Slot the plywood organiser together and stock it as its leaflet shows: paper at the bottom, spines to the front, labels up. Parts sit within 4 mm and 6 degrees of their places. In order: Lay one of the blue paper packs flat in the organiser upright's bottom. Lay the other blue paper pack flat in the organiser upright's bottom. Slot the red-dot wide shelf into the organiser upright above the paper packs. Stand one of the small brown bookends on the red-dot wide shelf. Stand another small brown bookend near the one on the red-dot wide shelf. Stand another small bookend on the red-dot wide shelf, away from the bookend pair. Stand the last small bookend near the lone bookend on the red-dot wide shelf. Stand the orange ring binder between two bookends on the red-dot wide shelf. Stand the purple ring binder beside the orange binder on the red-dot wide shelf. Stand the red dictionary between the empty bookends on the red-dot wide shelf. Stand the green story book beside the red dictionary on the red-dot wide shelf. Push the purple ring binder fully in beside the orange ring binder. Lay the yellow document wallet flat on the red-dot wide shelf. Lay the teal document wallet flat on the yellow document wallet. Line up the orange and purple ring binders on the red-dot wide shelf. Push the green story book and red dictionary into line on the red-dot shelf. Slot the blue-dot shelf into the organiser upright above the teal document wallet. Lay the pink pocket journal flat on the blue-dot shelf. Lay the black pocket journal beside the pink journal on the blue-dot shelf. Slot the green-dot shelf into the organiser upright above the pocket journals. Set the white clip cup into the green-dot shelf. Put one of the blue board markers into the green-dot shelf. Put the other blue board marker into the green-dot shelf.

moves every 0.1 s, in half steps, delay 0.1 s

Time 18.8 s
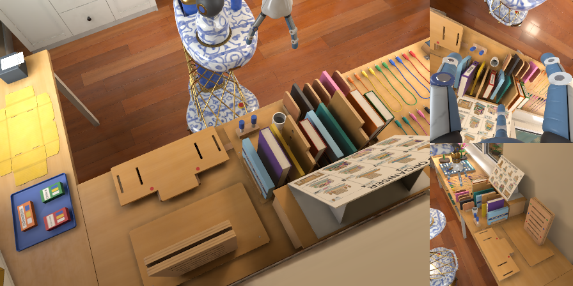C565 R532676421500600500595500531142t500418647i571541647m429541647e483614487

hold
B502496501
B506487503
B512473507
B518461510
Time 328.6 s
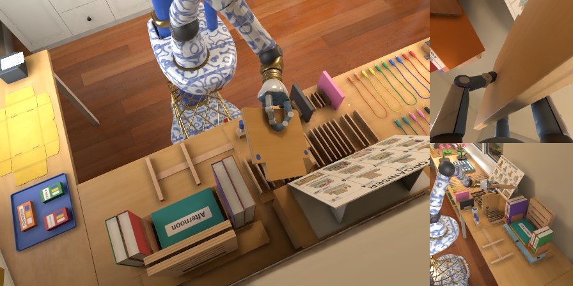C565 R527687342496507400556418492005t500484645i507506641m496506641e477624430

R397482461492496473500
R395484462494492474500
R394486464495490472500
R392488467495490472500
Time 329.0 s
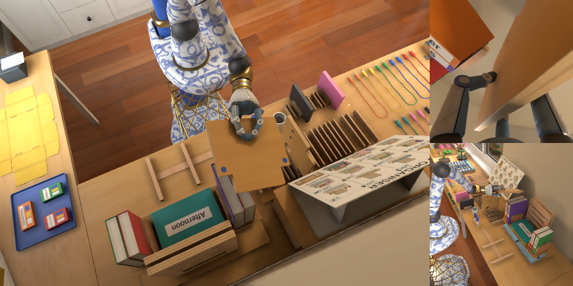C565 R505683334501503400538408498005t500484645i507505641m496506641e466620435

R391492469496488472500
R390494473498486475500
R389498479499486476500
R390502482499484476500
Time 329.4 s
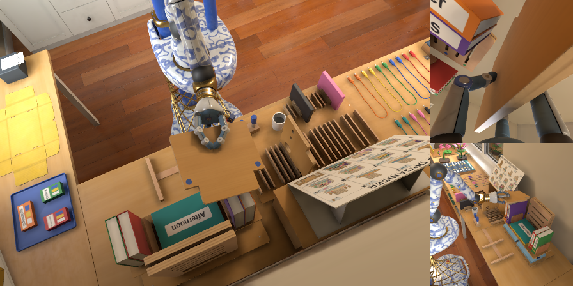C565 R479681327512499401517402503005t500484645i507505641m496506641e458618437

R388508487499484478500
R388516492500484480500
R395530501502488486500e444516468
R400542510502492490500
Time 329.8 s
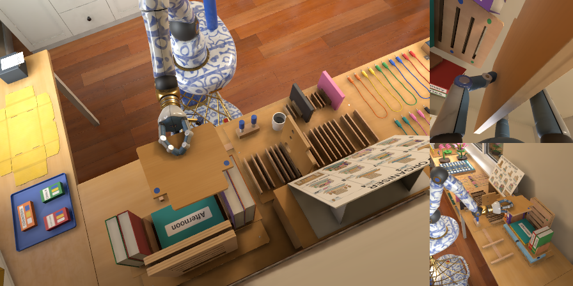C565 R456684325523497403502400503005t500484645i507505641m496506641e449619434

R412556519
R426570527
R443584532
R457592534
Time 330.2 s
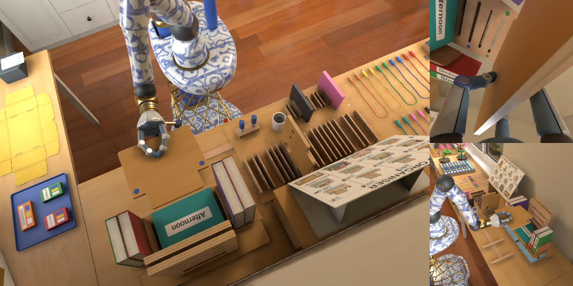C565 R439697329525498403498400502005t500484645i507505641m496506641e437624425

R473594534498500499500
R483590534
R491574527
R497554518
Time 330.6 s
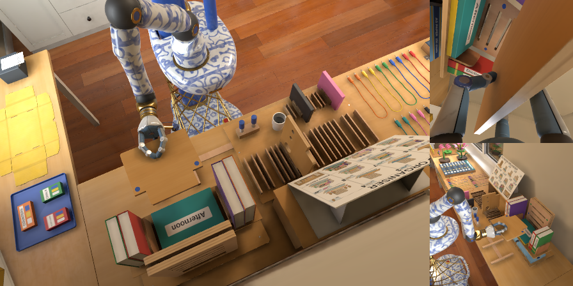C565 R434717337525497403498400502005t500484645i507505641m496506641e426637412

R500528511
hold
hold
hold
